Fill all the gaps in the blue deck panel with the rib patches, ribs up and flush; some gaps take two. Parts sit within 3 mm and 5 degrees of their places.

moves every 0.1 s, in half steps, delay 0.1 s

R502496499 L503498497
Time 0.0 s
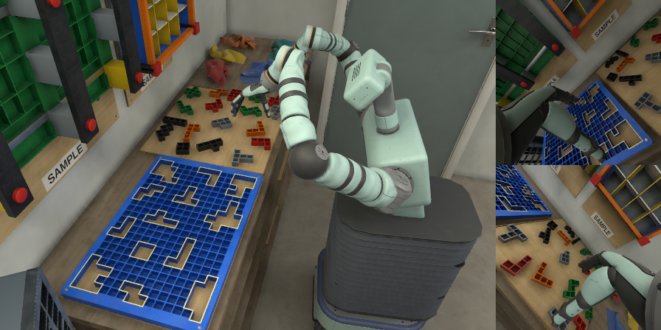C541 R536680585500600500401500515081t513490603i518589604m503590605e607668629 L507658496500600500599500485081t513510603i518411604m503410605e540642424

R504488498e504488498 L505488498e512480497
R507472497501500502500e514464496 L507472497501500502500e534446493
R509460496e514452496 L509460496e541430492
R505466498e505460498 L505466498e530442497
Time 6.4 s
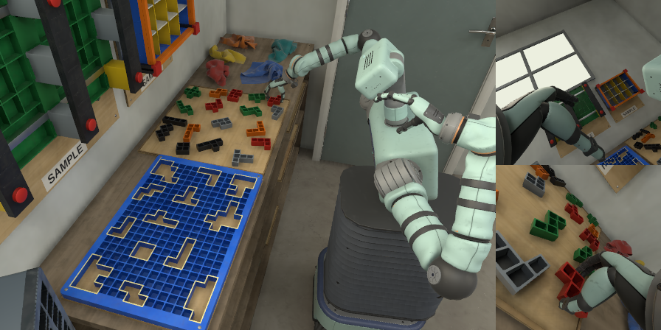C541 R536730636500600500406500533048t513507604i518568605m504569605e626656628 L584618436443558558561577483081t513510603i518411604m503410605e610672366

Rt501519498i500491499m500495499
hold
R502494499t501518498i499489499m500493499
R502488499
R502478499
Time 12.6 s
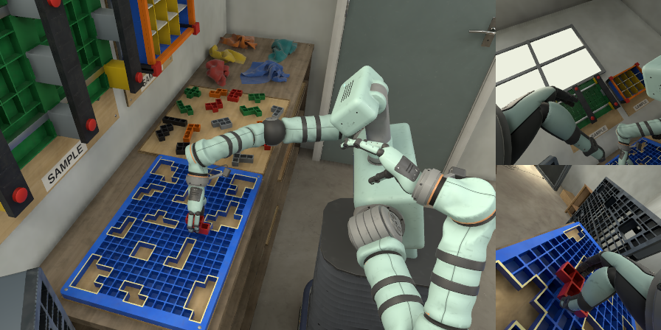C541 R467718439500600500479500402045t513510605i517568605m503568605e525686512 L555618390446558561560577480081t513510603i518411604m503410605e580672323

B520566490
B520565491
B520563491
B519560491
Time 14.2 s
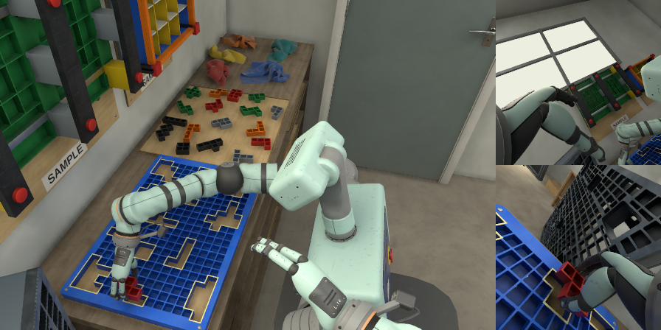C541 R430718388500600500472500404045t512510604i518567605m504568605e492686455 L515618334450558565558577476081t513510603i518411604m503410605e532671261

hold
hold
hold
hold
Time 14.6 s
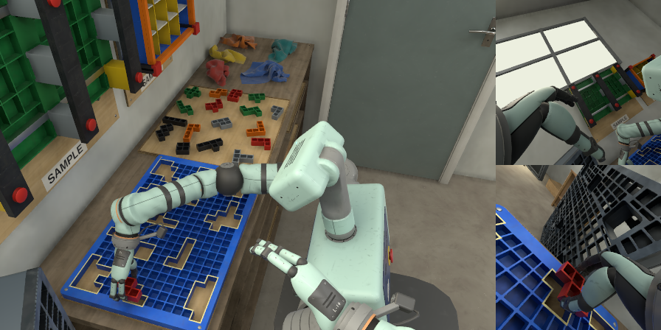C541 R430718388500600500472500404045t512510604i518567605m504568605e492686454 L515618333450558565559577476081t513510603i518411604m503410605e532672261

Rt502518497i499490499
hold
hold
hold
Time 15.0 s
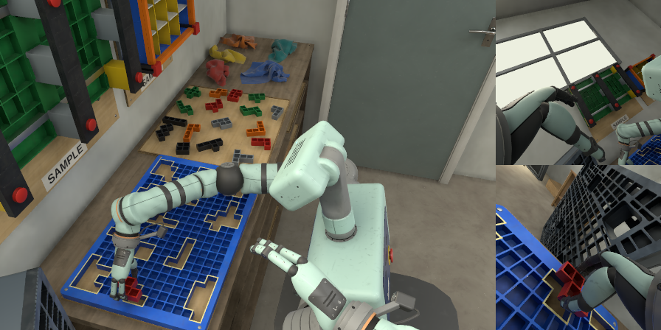C541 R430718388500600500472500404045t513510604i518568605m503568605e492686454 L515618333450558565559577476081t513510603i518411604m503410605e532672261

hold
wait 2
R508510507500498500500
R512522512
R510520508
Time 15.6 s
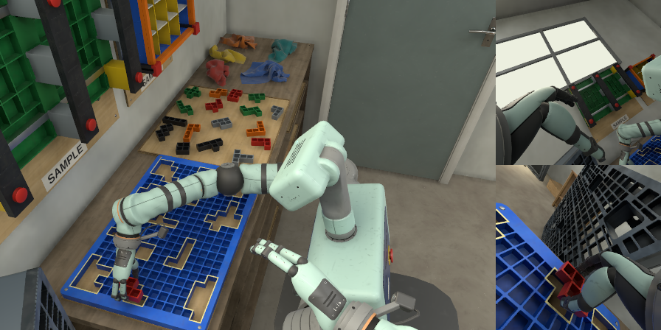C541 R431720389500600500473500404045t513510604i518568605m503568605e492686455 L515618333450558565559577476081t513510603i518411604m503410605e532672261

R504512505
R503508501
R504508500
R503508501
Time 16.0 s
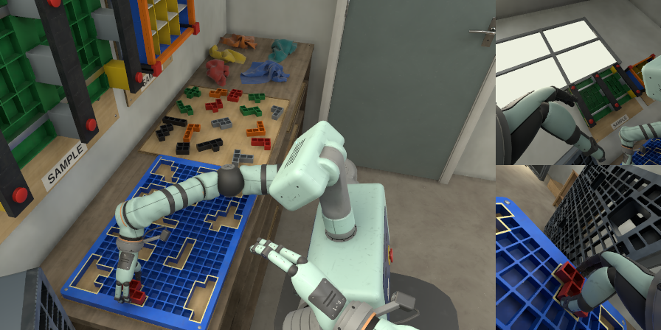C541 R431723389500600500473500404045t513510604i518568605m503568605e492689456 L515618333450558565559577476081t513510603i518411604m503410605e532672261

R503508501t501513498i500492499m500495499
R503504501t500504500i500497500m500498500
R503500503t500499500i500501500m500501500
Rt500499500i500502500m500502500
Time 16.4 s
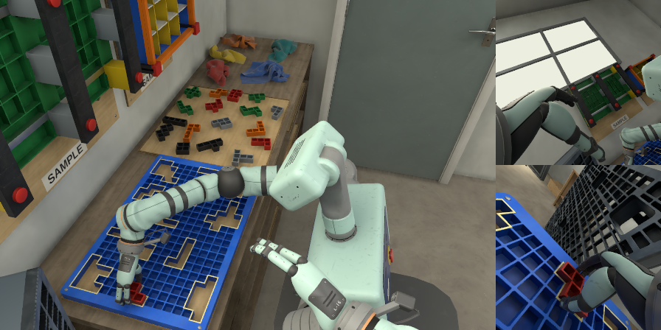C541 R431726389500600500473500404047t513509604i518568605m503568606e492691456 L515618333450558565559577476081t513510603i518411604m503410605e532672261

Rt500499500i500502500m500502500
R503498501t500498500i500502500m500503500
Rt500495500i500505500m500506500
Rt500494500i500506500m500509500
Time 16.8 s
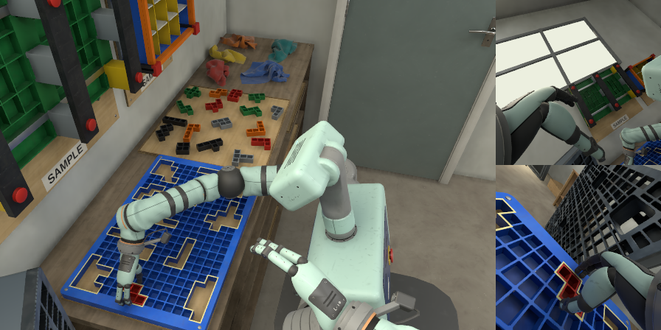C541 R431726389500600500473500404053t513506604i518572605m503572605e492691457 L515618333450558565559577476081t513510603i518411604m503410605e532672261

Rm500508500
Rt500498500m500506499
hold
Rm500502500
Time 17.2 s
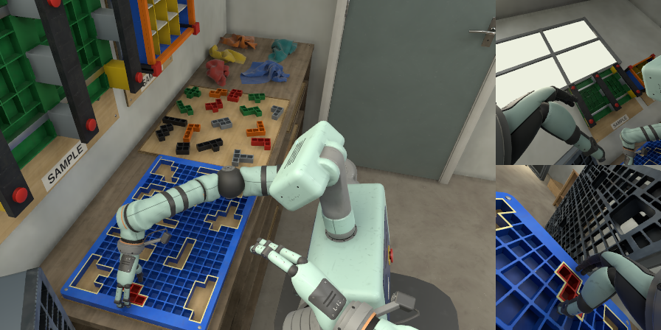C541 R431726389500600500473500404063t513502604i518576605m503580605e492691457 L515618333450558565559577476081t513510603i518411604m503410605e532672261

Rm500498500
R503490501m500497501
R503480501m500496500
R508472514500504500500t500507500i500494500m500495500
R516466535500512500500t500512500i500488500m500491500
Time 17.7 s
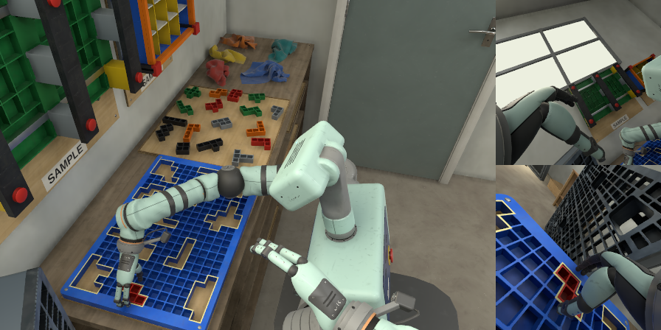C541 R431723390500600500473500404062t513502604i518576605m503577605e492689458 L515618333450558565559577476081t513510603i518411604m503410605e532672261

R527468558498524501500t500512500i500489500m500488500
R536476578498532501500t500503500i500498500m500498500
R540486592499536498500t501508500i500496500m500497500
R541494594499538498500t500502500i500498500m500496500
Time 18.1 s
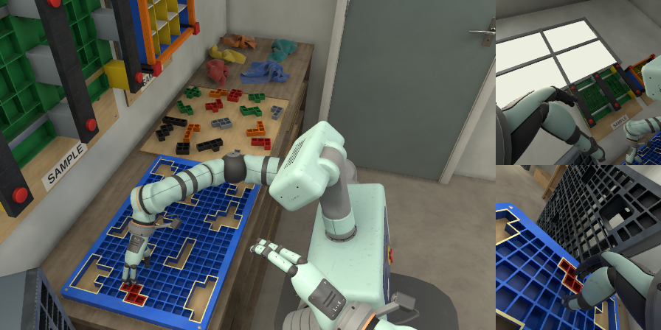C541 R437718403499600500454499411042t513512604i518566605m503569605e498688479 L515618333450558565559577476081t513510603i518411604m503410605e532672261

R541498594501538497500t500503500i500496500m500497500
R541500594501538497500t500499500i500499500
R540498592499538498500m500498500
R541498594499538498500i500501500m500498500
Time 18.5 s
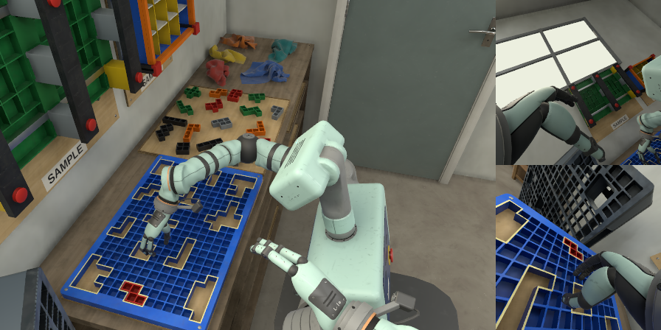C541 R445718421499600500433499426036t513516605i518563605m503565605e507687494 L515618333450558565559577476081t513510603i518411604m503410605e532672261

R541498594501540497500
R541498594501540497500
R541498594500538500500
R541498594500538500500
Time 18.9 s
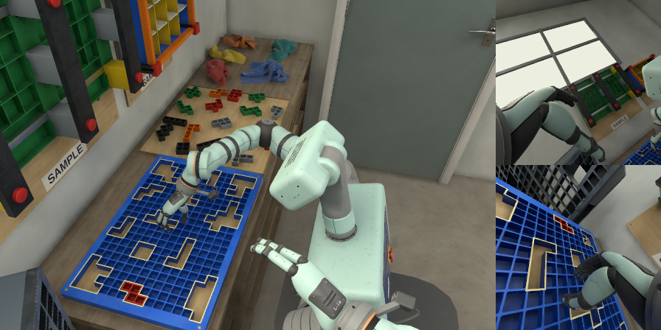C541 R454718441500600499414499449036t513515605i518563605m503563605e522683509 L515618333450558565559577476081t513510603i518411604m503410605e532672261

R541498594501538497500
R540498592501538497500
R540498592502538499500
R540498592502538499500
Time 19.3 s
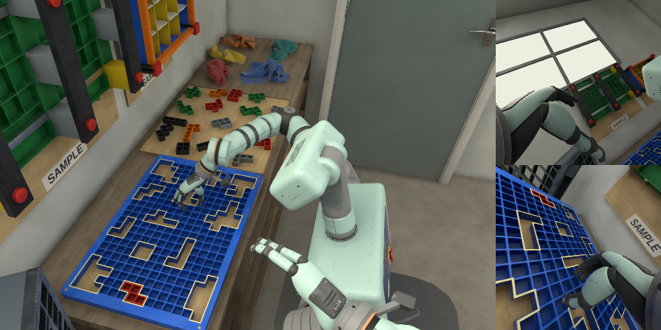C541 R462718462500600499403500476036t513515605i518564605m503563605e540678519 L515618333450558565559577476081t513510603i518411604m503410605e532672261

R540498592500538500500
R540498592500538500500
R539498590501538497500
R539498590501538497500
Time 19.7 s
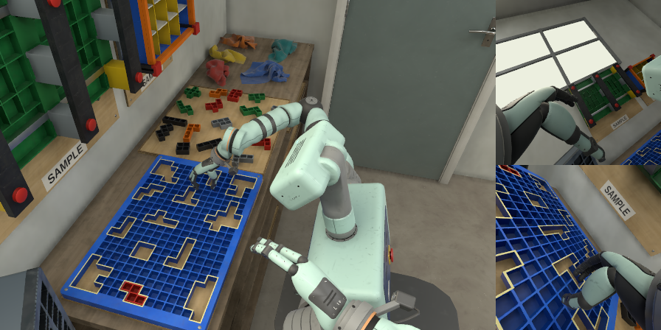C541 R471718483499600499400499505036t513515605i518564605m503563605e557671523 L515618333450558565559577476081t513510603i518411604m503410605e532672261

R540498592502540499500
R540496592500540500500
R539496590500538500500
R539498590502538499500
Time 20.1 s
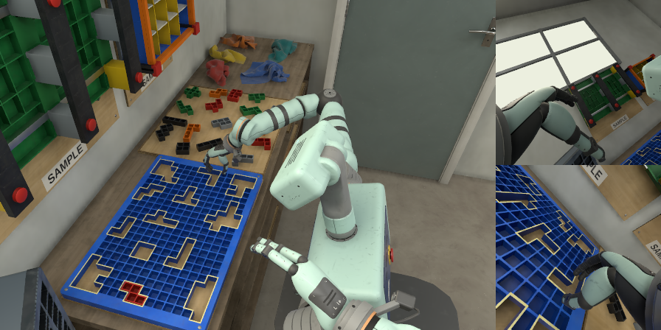C541 R480718503500600499406500535036t513515605i518564605m503563605e571663522 L515618333450558565559577476081t513510603i518411604m503410605e532672261

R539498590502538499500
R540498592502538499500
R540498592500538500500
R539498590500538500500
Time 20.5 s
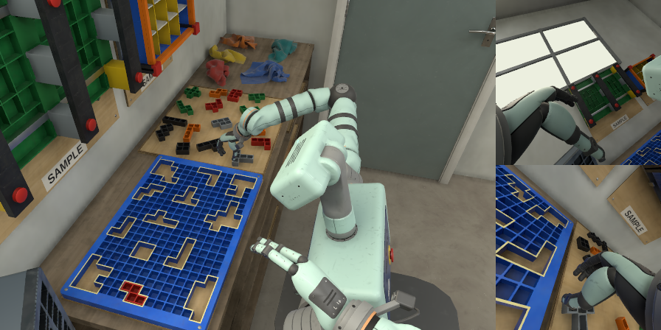C541 R488718523500600499420500560036t513515605i518564605m503563605e579657519 L515618333450558565559577476081t513510603i518411604m503410605e532672261

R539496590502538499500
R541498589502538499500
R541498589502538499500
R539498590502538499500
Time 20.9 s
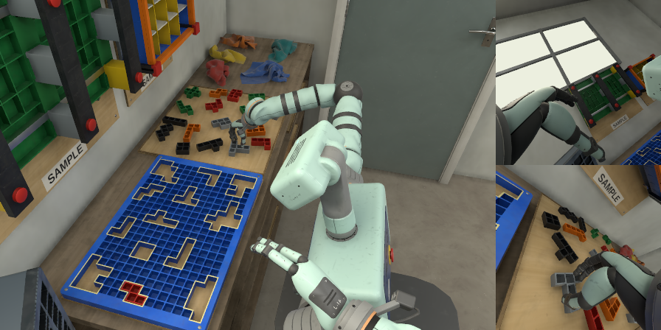C541 R497718543500600499441501581036t513515605i518564605m503563605e583654517 L515618333450558565559577476081t513510603i518411604m503410605e532672261

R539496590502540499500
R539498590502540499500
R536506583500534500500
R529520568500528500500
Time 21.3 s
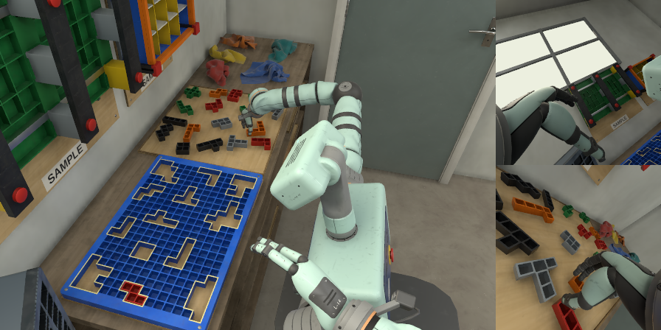C541 R506718564500600499468501595036t513515605i518564605m503563605e582655518 L515618333450558565559577476081t513510603i518411604m503410605e532672261

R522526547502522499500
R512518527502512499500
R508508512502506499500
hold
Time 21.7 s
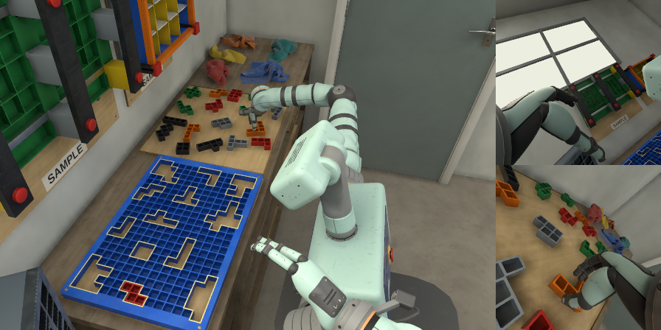C541 R511723575500600499484501599036t513515605i518564605m503563605e579659520 L515618334450558565559577476081t513510603i518411604m503410605e532672261

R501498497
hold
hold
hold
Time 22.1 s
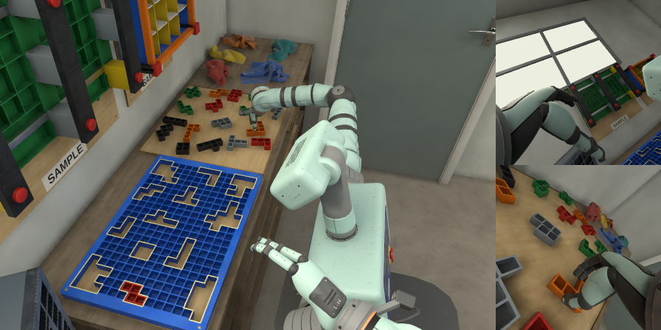C541 R511724576500600499485501599036t513515605i518564605m503563605e579659520 L515618333450558565559577476081t513510603i518411604m503410605e532672261

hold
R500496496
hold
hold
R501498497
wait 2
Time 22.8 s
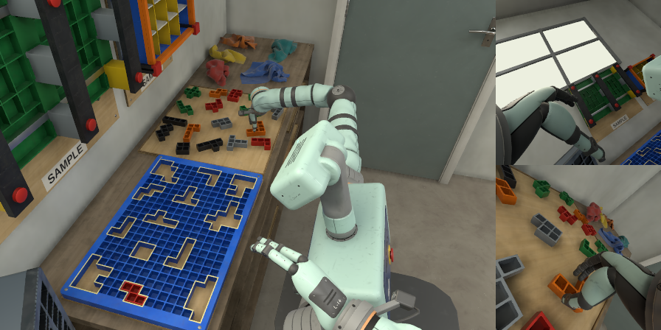C541 R511724575500600499485501599036t513515605i518564605m503563605e579659520 L515618333450558565559577476081t513510603i518411604m503410605e532672261

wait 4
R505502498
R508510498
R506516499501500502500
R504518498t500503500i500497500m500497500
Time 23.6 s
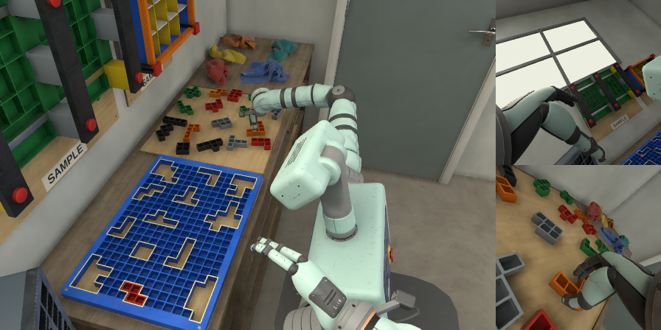C541 R512726575500600500485501599036t513515605i518564605m503563605e579659520 L515618333450558565559577476081t513510603i518411604m503410605e532672261

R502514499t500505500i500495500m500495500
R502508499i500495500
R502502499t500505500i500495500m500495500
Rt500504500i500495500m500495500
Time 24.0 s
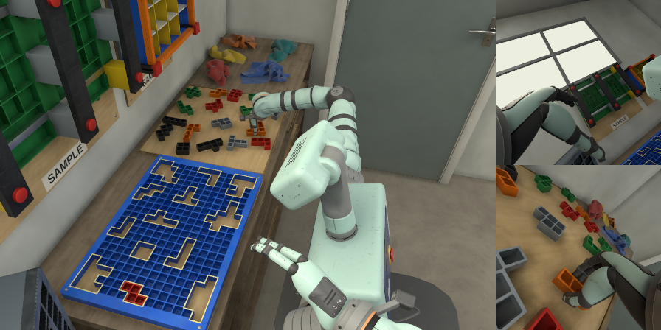C541 R512729575500600500485500599028t513518605i518559605m504559605e579660520 L515618333450558565559577476081t513510603i518411604m503410605e532672261

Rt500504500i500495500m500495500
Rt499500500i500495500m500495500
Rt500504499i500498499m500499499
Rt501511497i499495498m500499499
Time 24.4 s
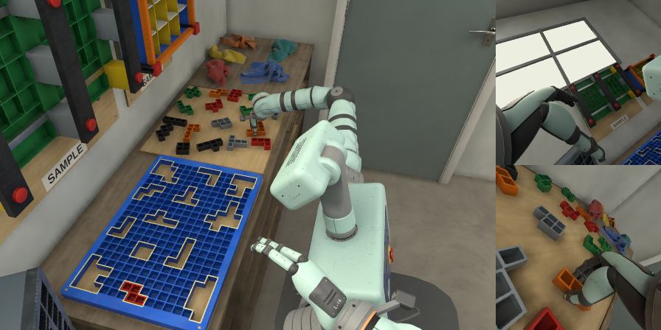C541 R512730575500600500485500599022t513520605i518555606m503555606e579660520 L515618333450558565559577476081t513510603i518411604m503410605e532672261

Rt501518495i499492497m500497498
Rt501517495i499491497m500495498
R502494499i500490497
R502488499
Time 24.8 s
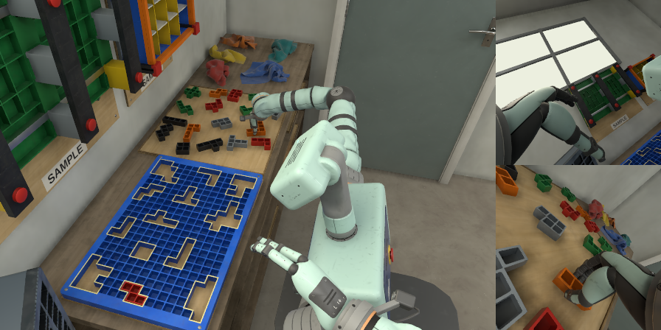C541 R512730575500600500485500599020t513523604i517555605m503555605e579660520 L515618333450558565559577476081t513510603i518411604m503410605e532672261

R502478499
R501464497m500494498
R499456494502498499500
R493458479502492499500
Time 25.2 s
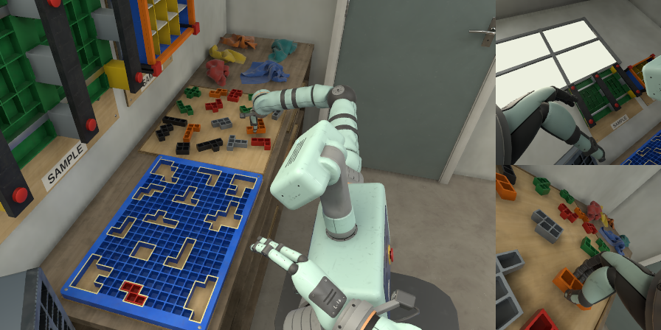C541 R512725575499600500485500599019t513523604i518555605m503555605e579659520 L515618334450558565559577476081t513510603i518411604m503410605e532672261

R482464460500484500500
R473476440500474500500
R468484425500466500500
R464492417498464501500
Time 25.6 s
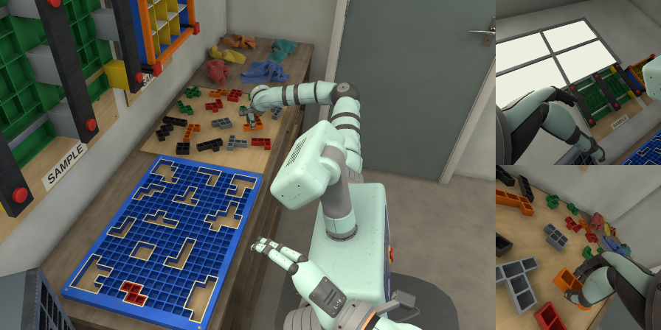C541 R508719567500600501473499596019t513523604i518555605m503555605e582655518 L515618333450558565559577476081t513510603i518411604m503410605e532672261

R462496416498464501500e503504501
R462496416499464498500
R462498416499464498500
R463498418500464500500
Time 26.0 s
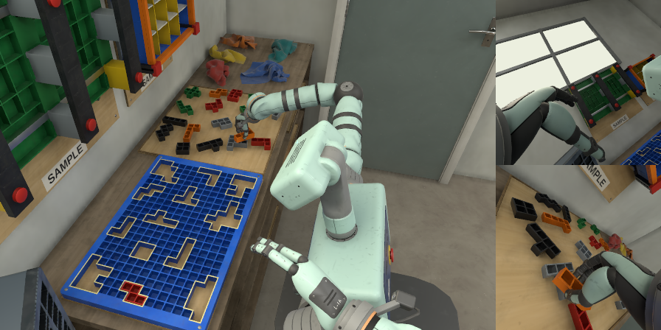C541 R498718547501600501445500584019t513523604i518554605m503555605e582655518 L515618333450558565559577476081t513510603i518411604m503410605e532672261

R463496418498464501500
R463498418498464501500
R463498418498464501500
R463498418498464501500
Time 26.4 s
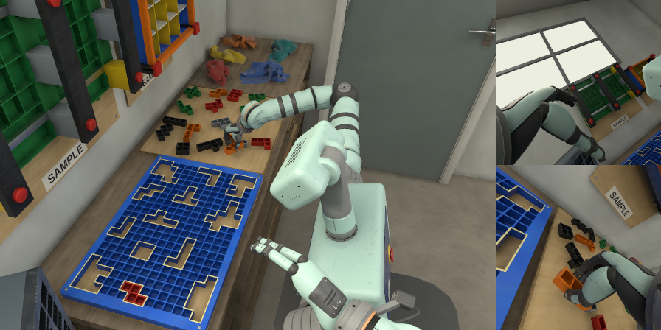C541 R490718531500600501427500568019t513523604i518555605m503555605e580656519 L515618333450558565559577476081t513510603i518411604m503410605e532672261

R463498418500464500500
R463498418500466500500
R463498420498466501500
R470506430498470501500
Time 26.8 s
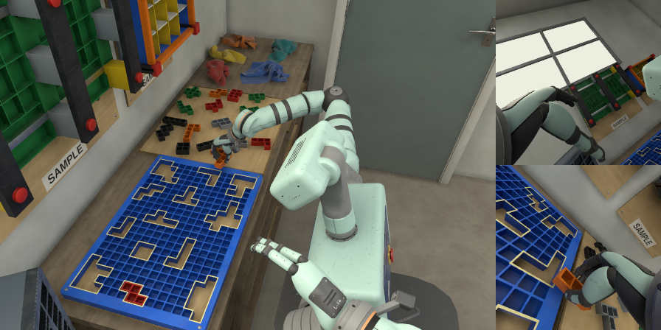C541 R481718513500600501411500546019t513523604i518555605m503555605e573662521 L515618333450558565559577476081t513510603i518411604m503410605e532672261

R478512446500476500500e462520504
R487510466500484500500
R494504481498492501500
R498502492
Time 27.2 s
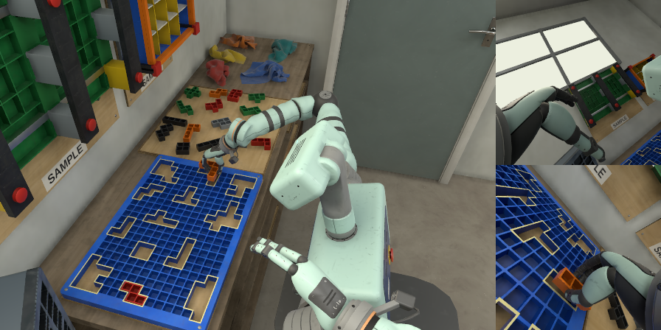C541 R475720501501600501404500528019t513523604i518555605m503555605e566666522 L515618333450558565559577476081t513510603i518411604m503410605e532672261

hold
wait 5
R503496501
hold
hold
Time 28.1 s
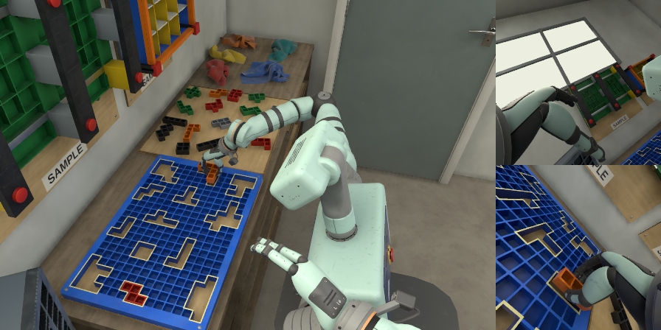C541 R475721500500600500404500527019t513523604i518555605m503555605e566667523 L515618333450558565559577476081t513510603i518411604m503410605e532672261

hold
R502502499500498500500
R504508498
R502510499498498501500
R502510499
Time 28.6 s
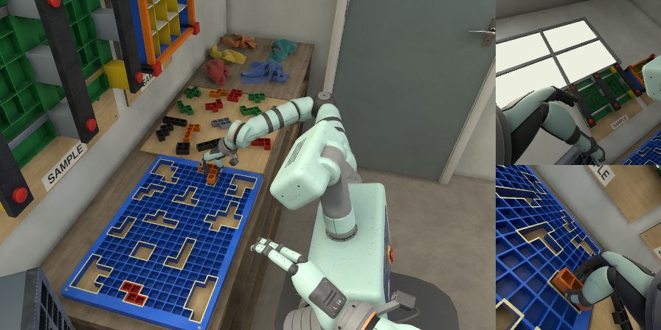C541 R475723500501600500404501526019t513523604i518555605m503555605e566667523 L515618333450558565559577476081t513510603i518411604m503410605e532672261

R503510501
R502510499t501512497i499492498m501496499
R502506499t500504499i500497499m500498499
Rt500499500i500501500m500501500
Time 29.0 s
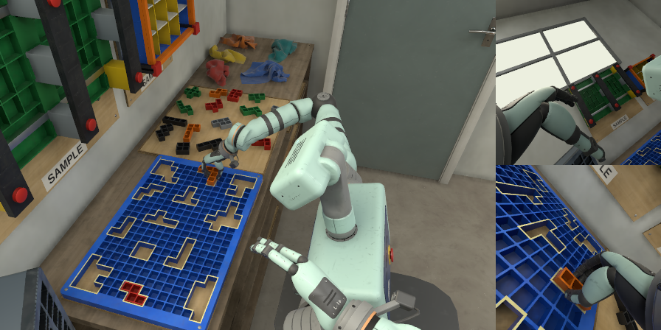C541 R475725500500600499403500526020t513523604i518555605m503555605e566668523 L515618333450558565559577476081t513510603i518411604m503410605e532672261

R502498499t500499500i500501500
Rt500499500i500502500m500502500
Rt500498500i500503500m500503500
Rt500494500i500507500m500507500
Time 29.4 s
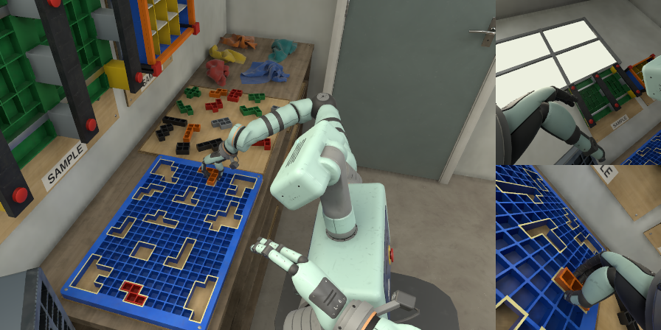C541 R475726500500600499403500526023t513520604i518556605m503556605e566668523 L515618333450558565559577476081t513510603i518411604m503410605e532672261

Ri500508500m500507500
Rt500496500i500508500m500504500
Ri500506500
hold
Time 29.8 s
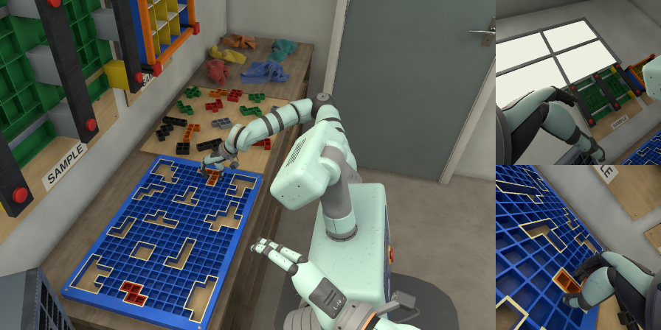C541 R475726500500600499403500526036t513515604i518564605m503563605e566668523 L515618333450558565559577476081t513510603i518411604m503410605e532672261

R503496501
R503488501
R503476503i500498500
R508468523501498502500i500497500
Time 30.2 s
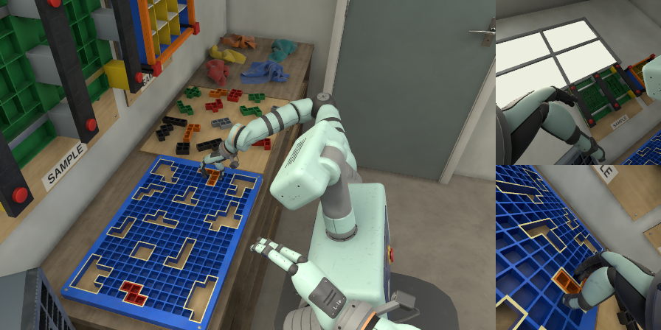C541 R475725500500600499403500526038t513515604i518567605m503563605e566668523 L515618333450558565559577476081t513510603i518411604m503410605e532672261

R513466549501496502500
R520472579500494500500
R527480598500492500500
R528490604500492500500
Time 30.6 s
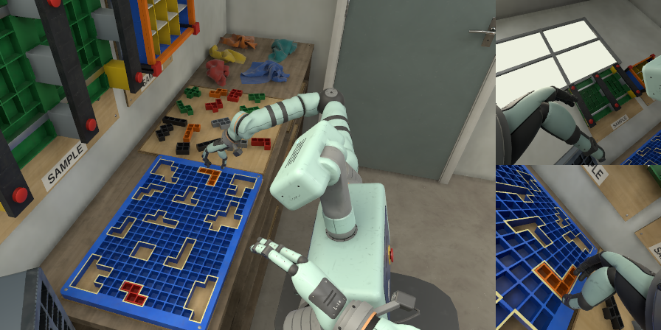C541 R478719511500600500403500523037t513515604i518564605m503563605e572662521 L515618333450558565559577476081t513510603i518411604m503410605e532672261

R528494606502492499500
R528498606503490501500
R527500602503490501500
R525512588502492499500
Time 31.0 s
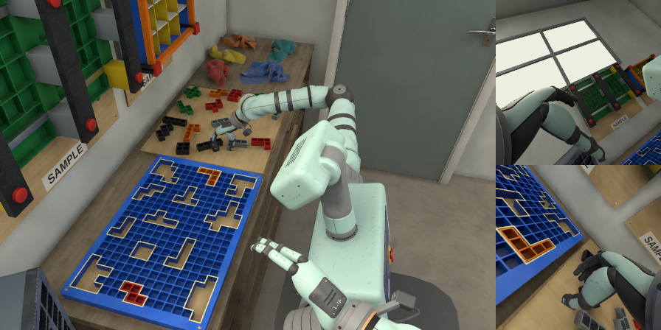C541 R485718537499600500401500516037t513515604i518564605m503563605e578659520 L515618333450558565559577476081t513510603i518411604m503410605e532672261

R520524568502494499500
R511520543
R508512523502498499500
R506504508
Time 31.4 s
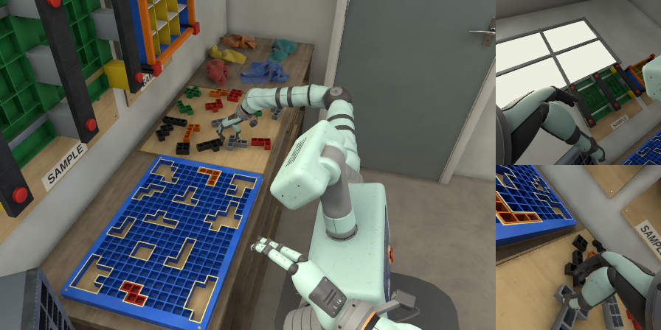C541 R488722550500600500401500512037t513515604i518564605m503563605e576661521 L515618334450558565559577476081t513510603i518411604m503410605e532672261

hold
hold
hold
hold
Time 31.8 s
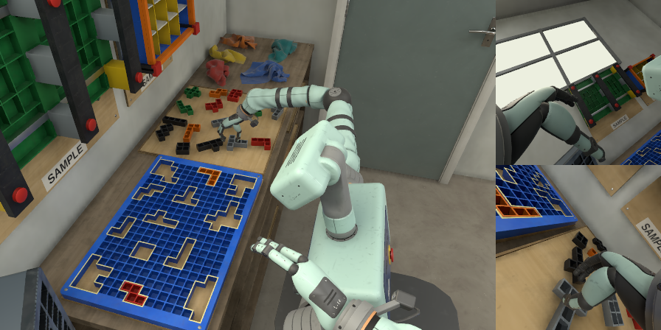C541 R488723551500600500401500512037t513515604i518564605m503563605e576662521 L515618333450558565559577476081t513510603i518411604m503410605e532672261

hold
R501496497
hold
R501496497
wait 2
R501508497
R501518497499500503500
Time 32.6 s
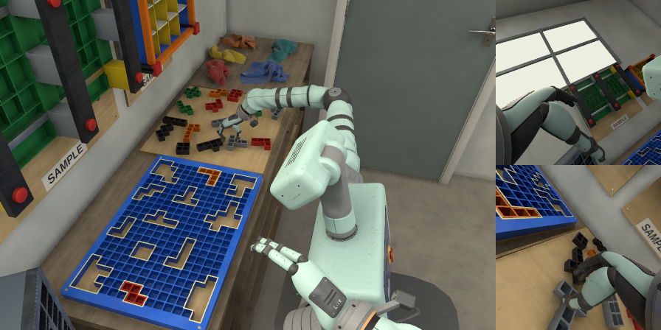C541 R488723551500600500401500512037t513515604i518564605m503563605e576662521 L515618333450558565559577476081t513510603i518411604m503410605e532672261

R502522499
R502520499500500500500t500502500i500498500m500497500
R502514499t500505500i500496500m500495500
R502508499i500496500
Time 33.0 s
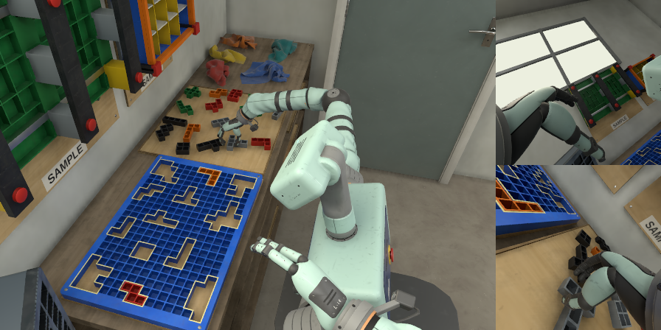C541 R488728551500600500401500511036t513515604i518564605m503563605e575663521 L515618333450558565559577476081t513510603i518411604m503410605e532672261

R502502499t500504500i500496500m500495500
Rt500504500i500496500m500495500
Rt500504500i500496500m500495500
Rt500504500i500496500m500495500
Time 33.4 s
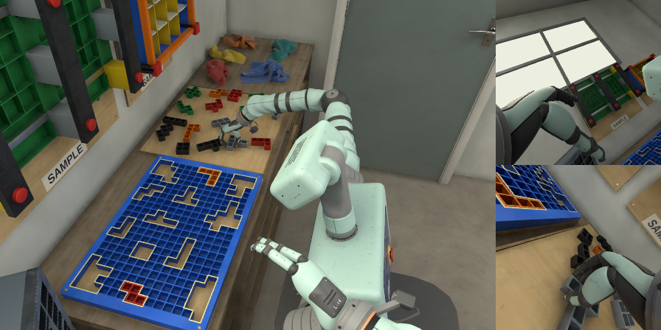C541 R488729551500600500401500512025t513520604i518559605m503556605e575664522 L515618333450558565559577476081t513510603i518411604m503410605e532672261

Rt500499500i500496500m501500500
Ri500496500m500501500
Rt500505499i500499500m500497499
Rt501513497i500496498m500495498
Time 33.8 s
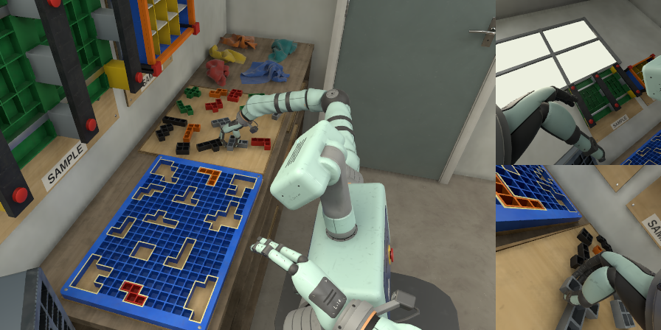C541 R488729551500600500401500512023t513519605i518555605m504555606e575664522 L515618333450558565559577476081t513510603i518411604m503410605e532672261

Rt502518495i500493497m500493498
Rt501517495i499491497
hold
hold
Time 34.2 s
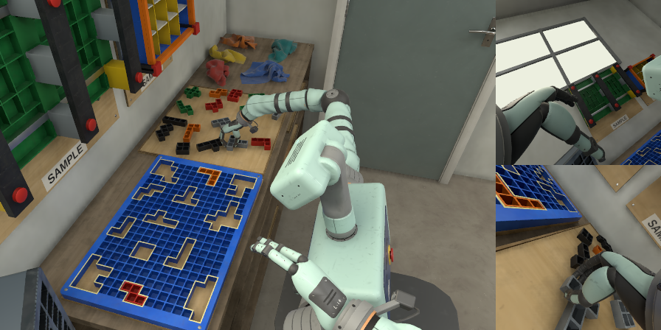C541 R488729551500600500401500512019t513522604i518555605m503554606e575664522 L515618333450558565559577476081t513510603i518411604m503410605e532672261

hold
R502488499m501493497
R502478499
R501466497
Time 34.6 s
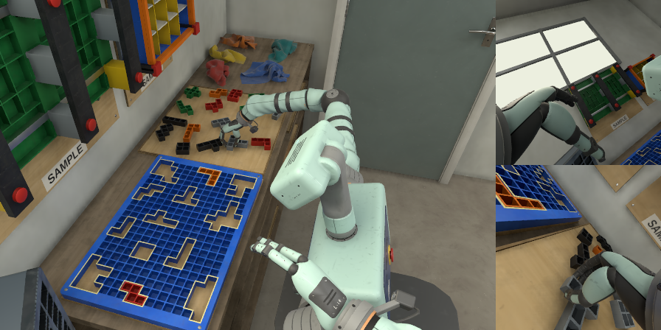C541 R488729551500600500401500512019t513523604i517555605m503554606e575663521 L515618333450558565559577476081t513510603i518411604m503410605e532672261

R500456496500498500500
R496458482500492500500
R491464467500484500500
R484474450500474500500
